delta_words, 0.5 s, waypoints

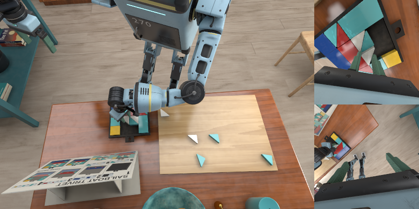R -451 510 516, 0 100 0, -91 0 41, 110. L -181 879 374, 1 100 -1, -65 0 -76, 30. Camera 918, -2 89 45, 100 2 0

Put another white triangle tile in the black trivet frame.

R right 0 L right 1 down 4 tipaway 0 open 12
